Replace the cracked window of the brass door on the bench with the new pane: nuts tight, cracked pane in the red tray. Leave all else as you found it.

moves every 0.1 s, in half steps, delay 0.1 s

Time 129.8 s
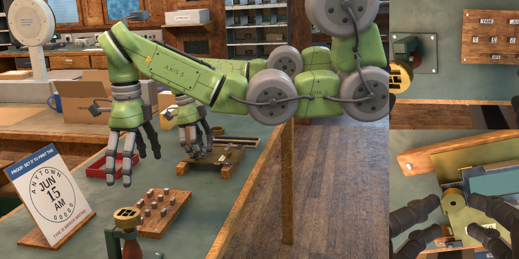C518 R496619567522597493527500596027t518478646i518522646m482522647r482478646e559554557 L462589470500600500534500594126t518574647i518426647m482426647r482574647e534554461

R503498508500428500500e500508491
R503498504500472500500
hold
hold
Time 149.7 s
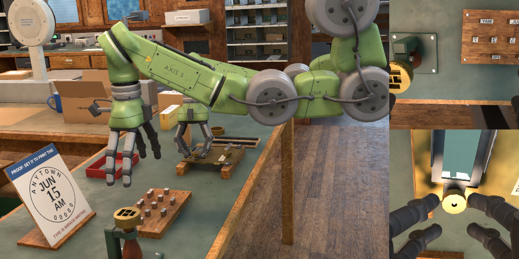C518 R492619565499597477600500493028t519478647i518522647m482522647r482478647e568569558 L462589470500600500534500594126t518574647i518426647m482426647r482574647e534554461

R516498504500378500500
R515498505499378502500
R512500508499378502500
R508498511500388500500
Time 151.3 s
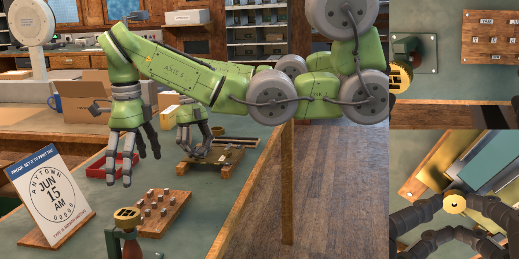C518 R494619565506598479595501532017t518484646i518517646m482505642r482494641e564563559 L462589470500600500534500594126t518574647i518426647m482426647r482574647e534554461

R488498501498622499500t500516494i500477491m500490496r500510496
R487498503500622500500i500478491m500491496r500509496
R490498506500622500500t500514495i500479492m500492497r500508497
R492498507499622502500t500512495i500482493m500494498r500505498
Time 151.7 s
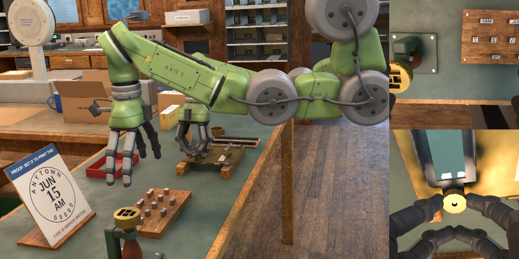C518 R490619565486598483579501438017t518484646i518518646m482506642r482494642e572574557 L462589470500600500534500594126t518574647i518426647m482426647r482574647e534554461

R493498510499622502500t500510496i500485494m500497499r500502499
R495498511498622499500t500508497i500488496m500499500r500500501
R498498513498622499500t500507498i500490497m500502501r500498501
R500498513500622500500t500506498r500498501e500504491
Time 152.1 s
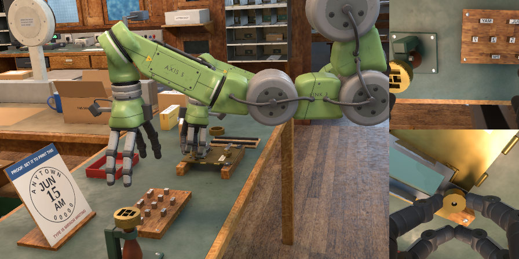C518 R489619568477597499503500400018t518483647i518518646m482507643r482492643e575580554 L462589470500600500534500594126t518574647i518426647m482426647r482574647e534554461

R504498513500622500500i500492498m500503501r500498501
R507498513500622500500t500505498i500493498m500503501r500497501
R508498511500622500500i500494498m500504501r500497501
R512498508500622500500t500505498r500497501
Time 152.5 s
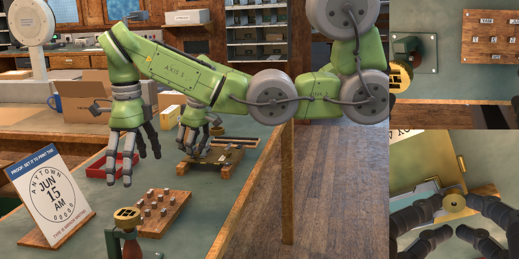C518 R490619571483597515432500427019t518483647i518518647m482509644r482490644e574580553 L462589470500600500534500594126t518574647i518426647m482426647r482574647e534554461

R514500507499622502500t500506498i500493498m500501500r500499500
R516500504500622500500t500509497i500490497m500496499r500503499
R516498499500622500500t500510497i500488496m500494498r500506498
R515498496498622499500t501511496i500487495m500494498r500506498
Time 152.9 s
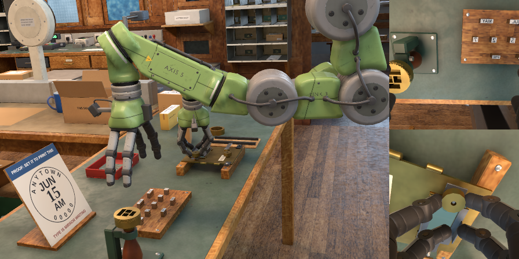C518 R493619572503597522401499517019t518483647i518517647m482508644r482491644e566579553 L462589470500600500534500594126t518574647i518426647m482426647r482574647e534554461

R513500496497622501500t501509497i499489496m500498499r500502499e465472507
R513498493500614500500t501508497i499491497m500501500r500499500
R507498495500572500500t501507498i499493498m500503501r500497501
R504500497500528500500t501506497i499494498m500504501r500496501
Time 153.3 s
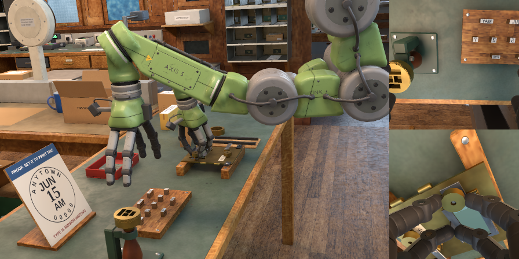C518 R496619571517598514439500579020t518482647i518518646m482508643r482492644e560574554 L462589470500600500534500594126t518574647i518426647m482426647r482574647e534554461

Ri499493498
Rt500507498i499493498m500501501r500499501
R504498502t500506498i499493498m500499500r500501500
Rt500502500i500498500
R504496502t500499500i500501500m500500499r500500499
R504488502t500498500i500501500m500502500r500498500
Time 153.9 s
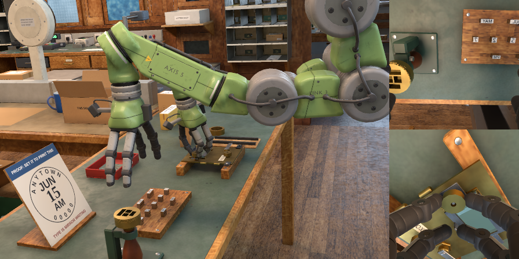C518 R495619571518598514440500580020t518482647i518518647m482510644r482490644e560574554 L462589470500600500534500594126t518574647i518426647m482426647r482574647e534554461

R504482502t500498500i500502500m500503500r500497500
R503472499t500498499i500502499m500504500r500496500
R503466499500496500500t500495500i500506500m500508501r500492501
R501470503500470500500t500495500i500505500m500510502r500490502
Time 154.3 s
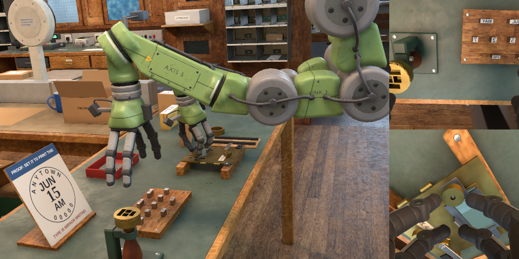C518 R496615571517598514440500580026t519479647i518521646m482513644r482487644e560569554 L462589470500600500534500594126t518574647i518426647m482426647r482574647e534554461

R502478505500440500500t500497500m500510502r500491502
R508484506500414500500r500494501
R513486506500398500500m500504501r500496501
R517494506500392500500
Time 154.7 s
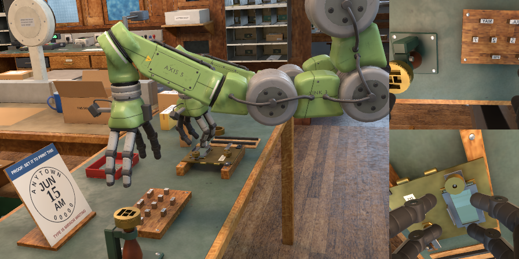C518 R496610572509598520410499543034t519475647i518525647m482523646r482477646e566570553 L462589470500600500534500594126t518574647i518426647m482426647r482574647e534554461

R518500504500392500500
R517502502502392501500m500501500
R516504499503392499500
R516506495501392498500
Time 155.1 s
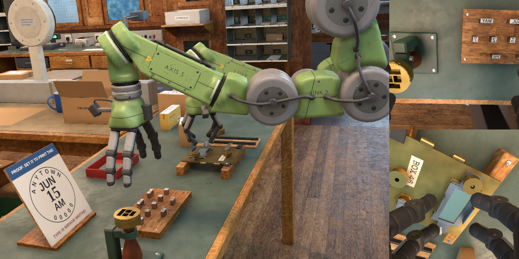C518 R499610573491597521406499466034t519475647i518525647m482524646r482475647e578574552 L462589470500600500534500594126t518574647i518426647m482426647r482574647e534554461

R519506494500392500500
R521508493500392500500
R522508491500392500500
R525506490500392500500
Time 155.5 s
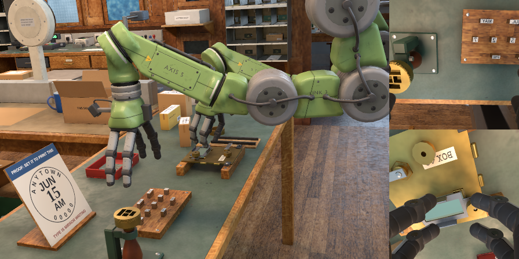C518 R502612571479597509459499409034t518475647i518525647m482525646r482475647e588575552 L462589470500600500534500594126t518574647i518426647m482426647r482574647e534554461

R528506489502392501500
R530508488503390499500
R532506489501390498500
R535504493500392500500
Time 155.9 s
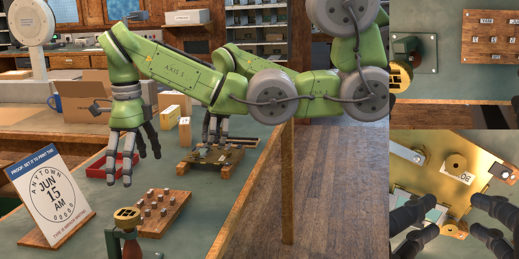C518 R507613568478597494526500404034t519475647i518525647m482525646r482475647e592574552 L462589470500600500534500594126t518574647i518426647m482426647r482574647e534554461

R537504494500394500500
R530502493500404500500e491486504
R522500495500420500500
R514500498502452501500
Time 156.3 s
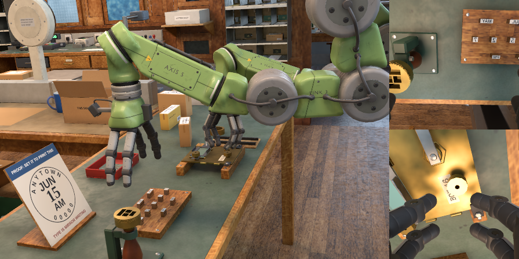C518 R514614566489597480589500454034t519475647i518525647m482525646r482475647e591569552 L462589470500600500534500594126t518574647i518426647m482426647r482574647e534554461

R507500499
hold
hold
R502516501t500501500i500499500m500499500r500501500
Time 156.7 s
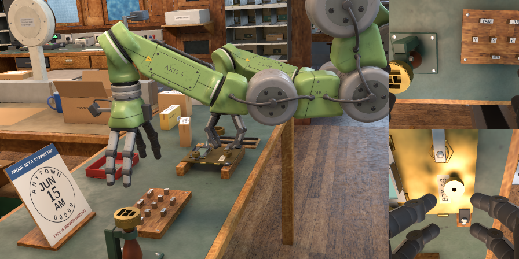C518 R515614566492597479594501467034t519475647i518525647m482525646r482475647e591568552 L462589470500600500534500594126t518574647i518426647m482426647r482574647e534554461

R502534501499500497500
R503536499
R503524499
R503510499
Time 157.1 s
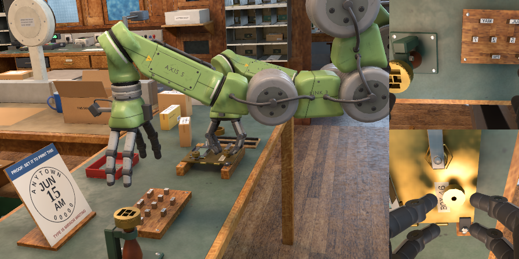C518 R515620566493597479594499467033t519476647i518524647m482524646r482476647e591571553 L462589470500600500534500594126t518574647i518426647m482426647r482574647e534554461

hold
hold
R503500499t500504500i500497500m500498500r500503500
R502502501t500506500i500495500m500496500r500505500
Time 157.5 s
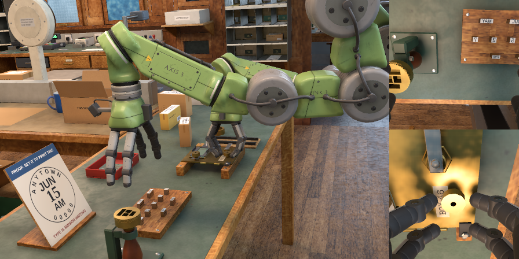C518 R516621566493597479594500467032t519476647i518524647m482524646r482476647e592571552 L462589470500600500534500594126t518574647i518426647m482426647r482574647e534554461

Rt500506500i500495500m500496500r500505500
Rt500505500i500495500m500496500r500505500
Ri500495500m500496500r500504500
R503498499t500501500i500499500m500496500
